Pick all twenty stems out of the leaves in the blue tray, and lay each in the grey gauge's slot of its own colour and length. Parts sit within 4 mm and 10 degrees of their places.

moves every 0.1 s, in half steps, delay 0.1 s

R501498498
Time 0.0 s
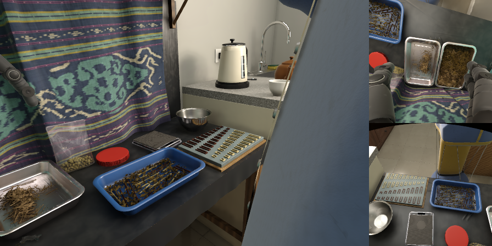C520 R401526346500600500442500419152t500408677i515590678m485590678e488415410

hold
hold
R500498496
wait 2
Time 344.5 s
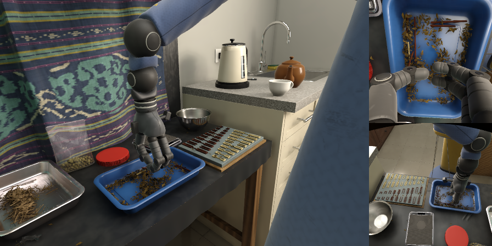C520 R473586390500600501570501429005t500486659i515513660m485513660e553444437

hold
hold
hold
hold
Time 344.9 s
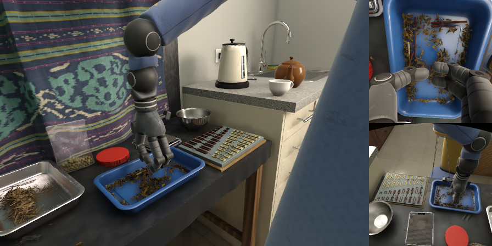C520 R473586390500600501570501429005t500486659i515513660m485513660e553444437

hold
hold
hold
hold
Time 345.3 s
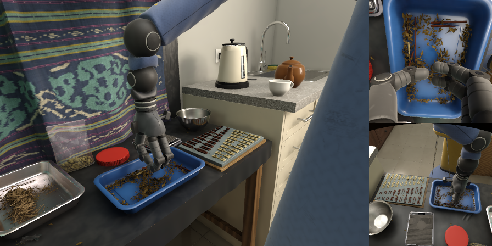C520 R473586390500600501570501429005t500486659i515513660m485513660e553444437

hold
hold
hold
hold
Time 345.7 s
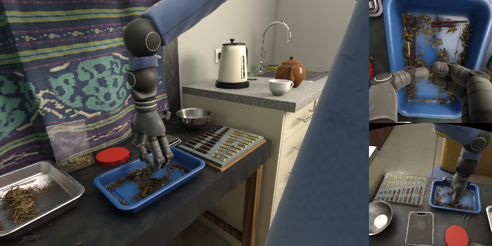C520 R473586390500600501570501429005t500486659i515513660m485513660e553444437

hold
hold
hold
hold
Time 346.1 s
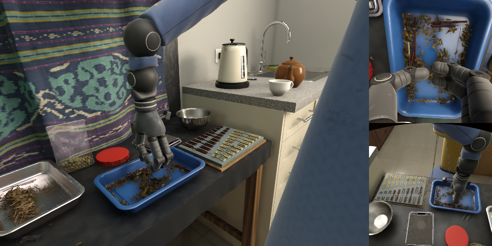C520 R473586390500600501570501429005t500486659i515513660m485513660e553444437

hold
hold
hold
hold
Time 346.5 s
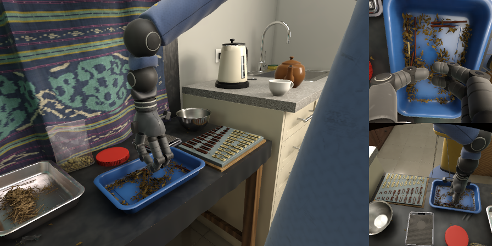C520 R473586390500600501570501429005t500486659i515513660m485513660e553444437

R500496503499488502500
R503492510498472503500
R508490519495448503500e529484508
R510490526492430504500e537482511
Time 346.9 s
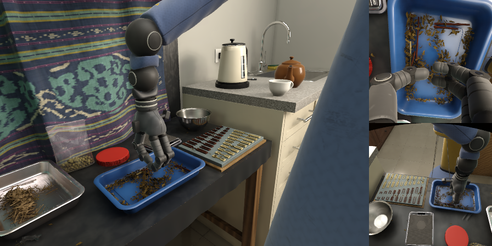C520 R473586391499600500577501436005t500486659i515513660m485513660e555444438

R509494530489420504500e537488514
R510496533488416503500e531484509
R510500533486416502500e516488502
R509502530487418500500e499488494
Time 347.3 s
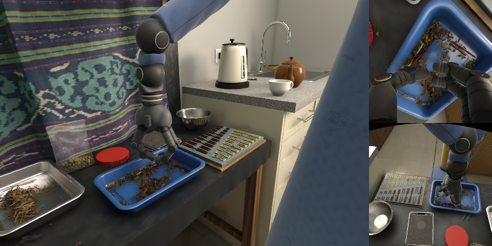C520 R475585397498600491599500486005t500486659i515513660m485513660e562439439

R509502525491432498500
R503500515494454498500
R502500507496476499500
hold
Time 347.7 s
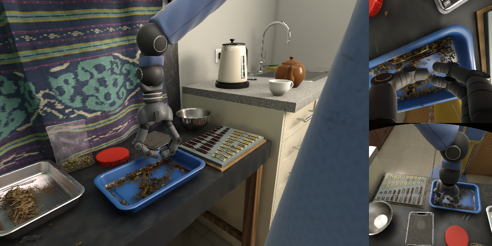C520 R477585403505599485594500534005t500486659i515513660m485513660e561436437

R501498498500498500500
R500498497
hold
hold
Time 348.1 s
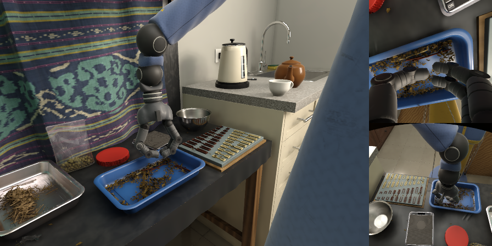C520 R478585403506599484592501538005t500486659i515513660m485513660e561436437

hold
hold
hold
hold
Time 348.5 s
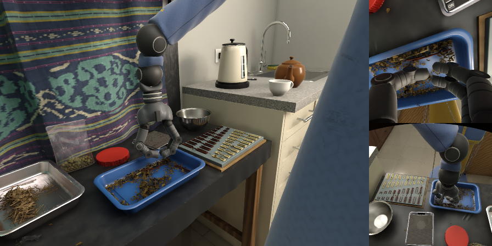C520 R478586403506599484593501538005t500486659i515513660m485513660e561436437

hold
hold
hold
hold
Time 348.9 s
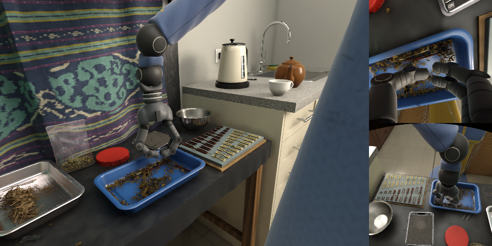C520 R478586403506599484593501538005t500486659i515513660m485513660e561436437

hold
hold
hold
hold
hold
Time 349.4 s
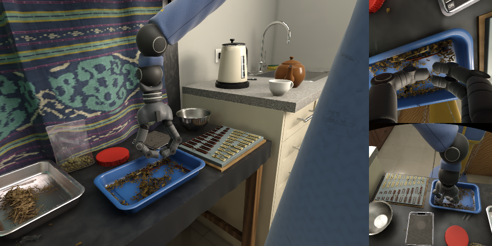C520 R478586403506599484593501538005t500486659i515513660m485513660e561436437

hold
hold
hold
hold
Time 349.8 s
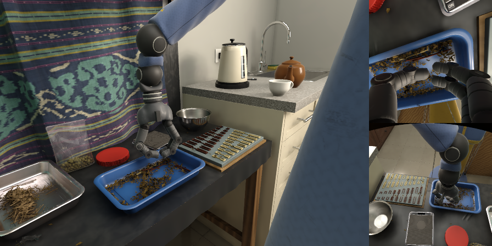C520 R478586403506599484593501538005t500486659i515513660m485513660e561436437

hold
hold
R498498499500490500500
R497500498500478500500
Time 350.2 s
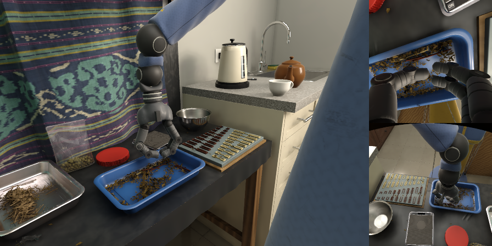C520 R478586403506599484593501538005t500486659i515513660m485513660e561436437

R495504496501458498500
R494510495501446498500
R494528495500460500500
R497546498500480500500e475538503
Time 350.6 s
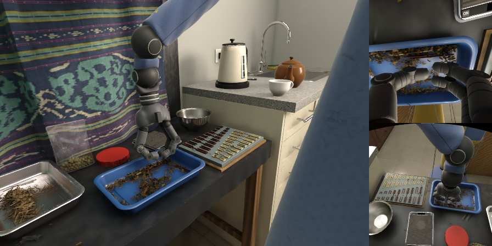C520 R477587403510599487579500561005t500486659i515513660m485513660e554434433

R500544500e489552517
R501526498e500544520
R500510497e502528514
R500506497e498514506
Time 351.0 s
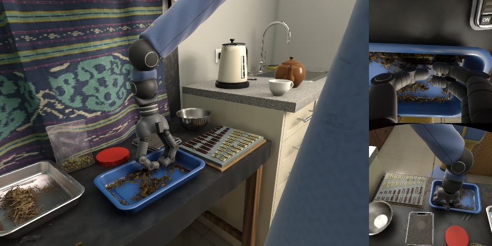C520 R477595403512598487573500568005t500486659i515513660m485513660e552442435

hold
Ri500500501
hold
hold
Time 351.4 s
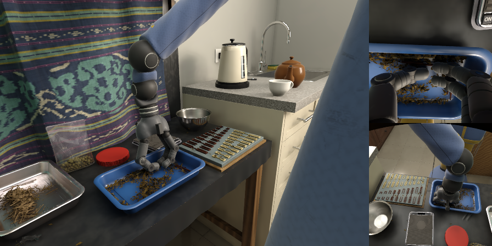C520 R477596403511599488573500568004t500486659i515513659m485513660e551443435

hold
hold
Ri500500502
hold
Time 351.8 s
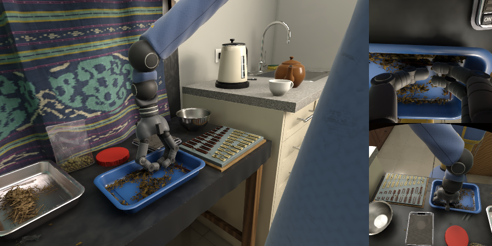C520 R477596403511599488573500568004t500486659i515513659m485513660e551443435

hold
hold
hold
hold
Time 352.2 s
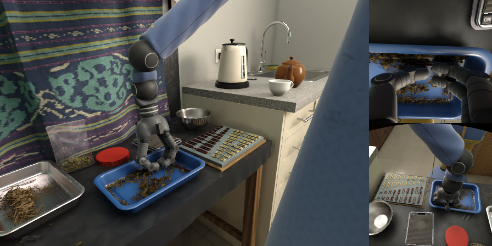C520 R477596403511599488573500568004t500486659i515512660m485513660e551442435

R498500496
R498498496
hold
hold
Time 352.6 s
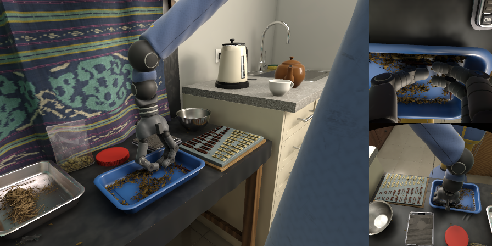C520 R476596403511599488573500568004t500486659i515512660m485513660e551442435

hold
hold
Ri500501501
hold
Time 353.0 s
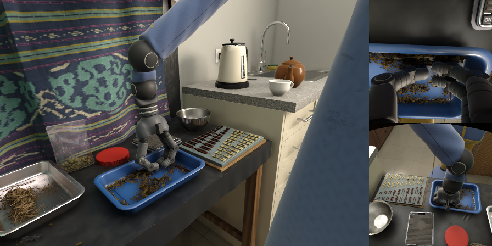C520 R476596403511599488573500568004t500486659i515512660m485513660e551442435

hold
hold
hold
hold
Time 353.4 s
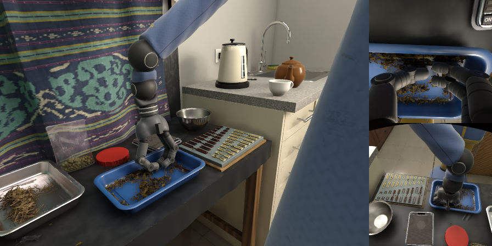C520 R476596403511599488573500568004t500486659i515512660m485513660e551442435

hold
Ri500502501
hold
R501500496
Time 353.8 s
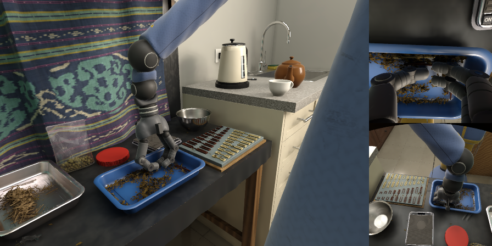C520 R476596403511599488573500568004t500486659i515512660m485513660e551442435

R500500490
R499500482
R501502470
R500502462
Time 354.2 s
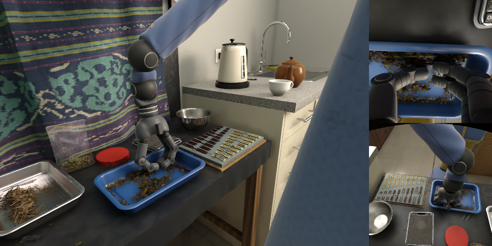C520 R476596402511599488573500568005t500486659i515513660m485513660e551442435

R499502456
R498500458i500499500
R499498459
R501498460i500499499
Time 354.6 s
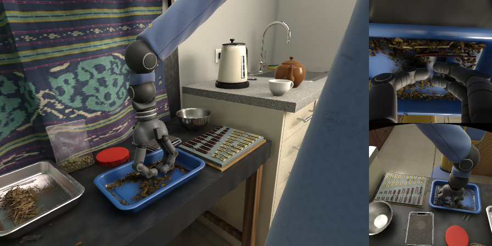C520 R476596394511599488573500568005t500486659i515514661m485513660e549443434

R500498467
R497498478
R492498494
R488498506
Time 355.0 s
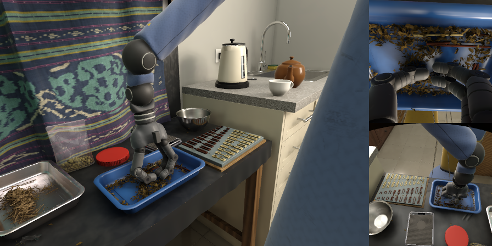C520 R476596388511599488573500568004t500486659i515513660m485513660e547444433

R490498510
R493496505
R497484500
R500470497502504501500
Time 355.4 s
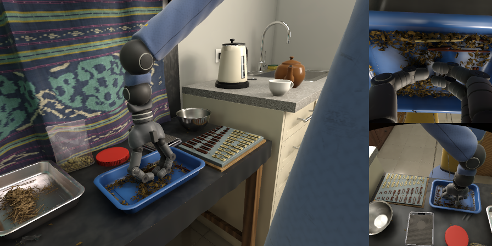C520 R474596389511599487573500568004t500486659i515513660m485513660e546444432

R498466496503526502500
R498470496505552504500e534504522
R495478496508574503500e537514527
R495486493508584503500e530524526
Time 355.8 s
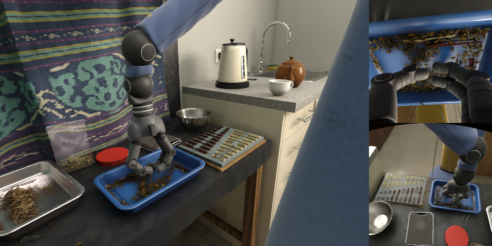C520 R474590389507599487585500553004t500486659i515513660m485513660e551442435

R492490491509588502500e523526523
R492492491510588500500e510526516
R491492493511590499500e501520508
R492490494510588497500
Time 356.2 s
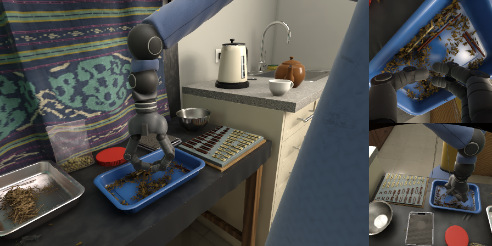C520 R473588388500600491600500501004t500486659i515513660m485513660e556446439

R493492492508582496500
R493492492508570496500
R494494495505552497500
R497496495504534498500
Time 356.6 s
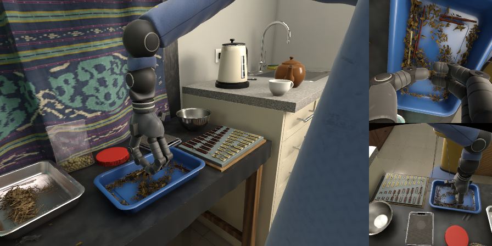C520 R471587387498600498582500443004t500486659i515513660m485513660e554450439

R500498497501518498500
R500498497501506498500
hold
hold
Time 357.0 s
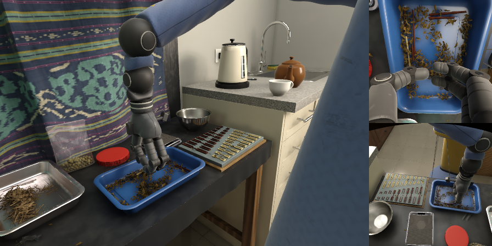C520 R471586387499600500568500426004t500486659i515513660m485513660e552451439

hold
hold
hold
hold
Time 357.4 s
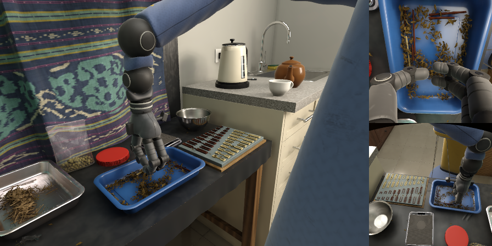C520 R471586387500600500568500426004t500486659i515513660m485513660e552451438

hold
hold
hold
hold
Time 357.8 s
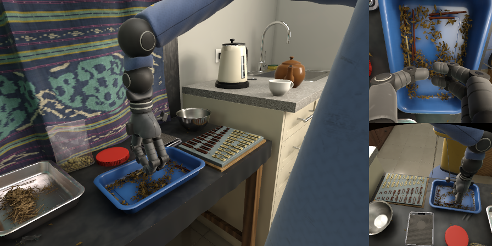C520 R471586387500600500568500427004t500486659i515513660m485513660e552451438

hold
hold
hold
hold
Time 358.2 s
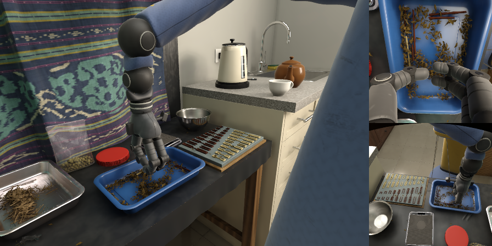C520 R471586387500600500568500427004t500486659i515513660m485513660e552451438

hold
hold
hold
hold
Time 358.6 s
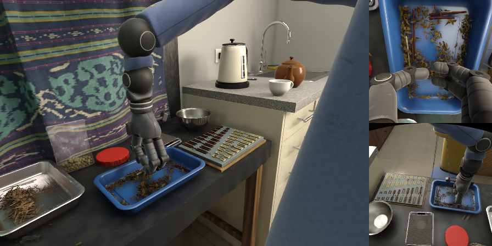C520 R471586387500600500568500427004t500486659i515513660m485513660e552451438

hold
hold
hold
hold
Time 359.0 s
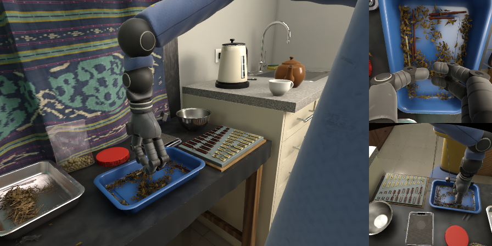C520 R471586387500600500568500427004t500486659i515513660m485513660e552451438

R502494501499486502500e507490501
R503492505498470503500
R509490515495446503500
R511492521493428502500
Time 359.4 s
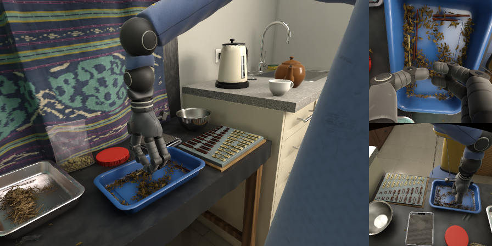C520 R471586387499600499575501434004t500486659i515513660m485513660e553449438

R510492526492414504500e531480509
R510494523490410503500e523476503
R511496524492408501500e514476498
R512500527490408500500e502478491
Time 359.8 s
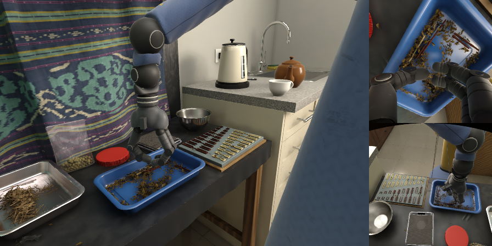C520 R473584392499600493599500487004t500486659i515513660m485513660e559444440

R510502526490410497500
R510502523491414495500
R506500518492428497500
R506500512497448498500
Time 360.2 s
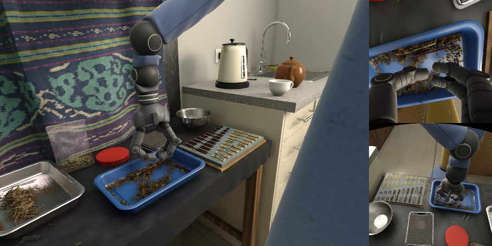C520 R476585398507599487587500550004t500486659i515513660m485513660e557439437

R502500507498470499500
hold
R500498497
hold
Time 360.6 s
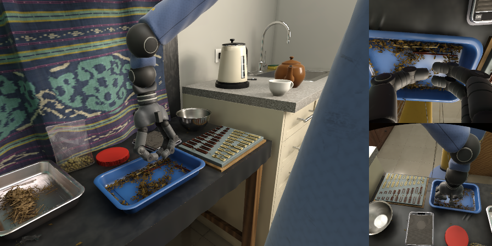C520 R477586400511599488571501570004t500486659i515513660m485513660e554436434

hold
hold
hold
hold
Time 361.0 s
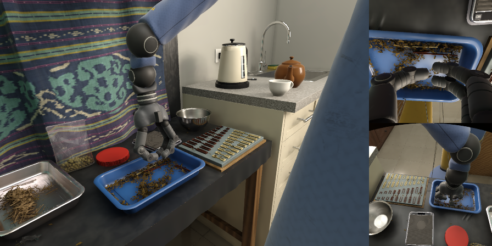C520 R477585400511599488571500570004t500486659i515513660m485513660e554436434

hold
hold
hold
hold
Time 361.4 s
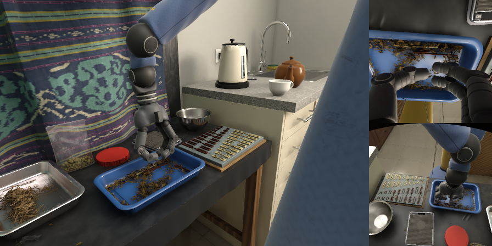C520 R477585400511599488571500570004t500486659i515513660m485513660e554436434

hold
hold
hold
hold
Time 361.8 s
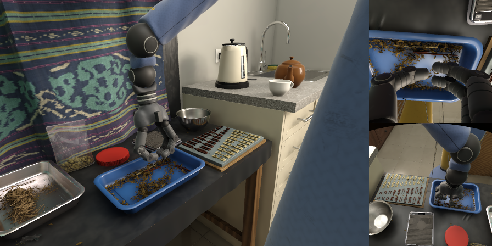C520 R477585400511599488571500570004t500486659i515513660m485513660e554436434

hold
hold
hold
hold
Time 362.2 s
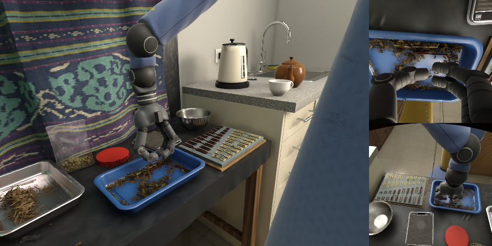C520 R477585400511599488571500570004t500486659i515513660m485513660e554436434

hold
hold
hold
hold
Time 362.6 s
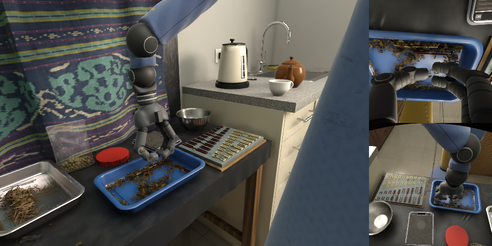C520 R477585400511599488571500570004t500486659i515513660m485513660e554436434

hold
hold
hold
R499510502
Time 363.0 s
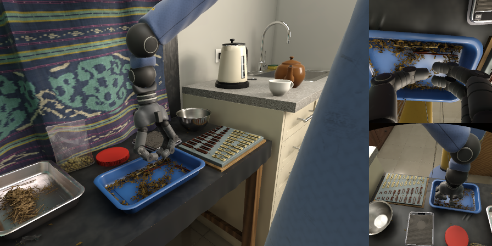C520 R477585400511599488571500570004t500486659i515513660m485513660e554436434

R496522505500498500500
R496536505
R496542505e483526502
R500536503e484524500
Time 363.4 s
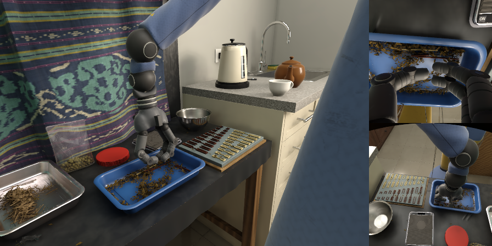C520 R476590401512599488571501571004t500486659i515513660m485513660e553439434

R500520500e490520503
R500510497
R500506497
hold
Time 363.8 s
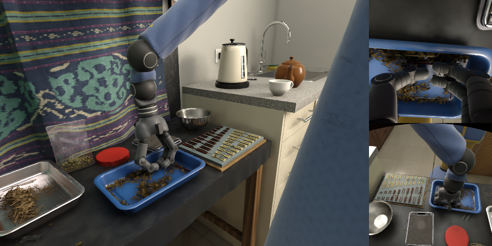C520 R476596402512599488571500571004t500486659i515512660m485513660e551443435

R500502497
hold
Ri500501502
hold
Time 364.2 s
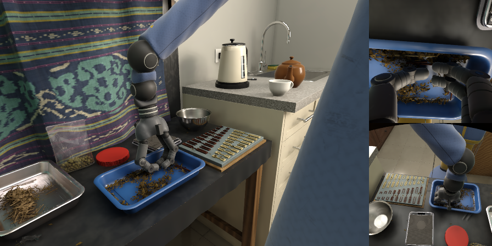C520 R476596402511599488571500570004t500486659i515512659m485513660e551443435

hold
Ri500501503
hold
Ri500502503
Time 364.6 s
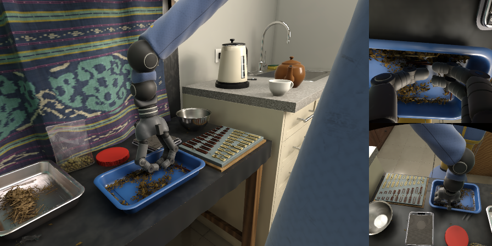C520 R476596402511599488571500570004t500486659i515512659m485513660e551443435

hold
hold
hold
hold
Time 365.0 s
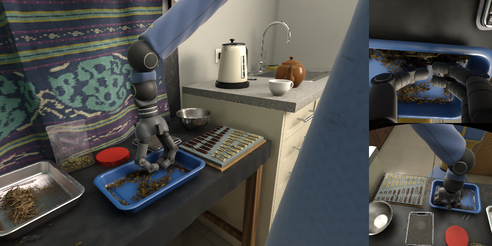C520 R476596402511599488571500570004t500486659i515512659m485513660e551443435

Ri500503503
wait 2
R500500497
R500498497
Ri500503503
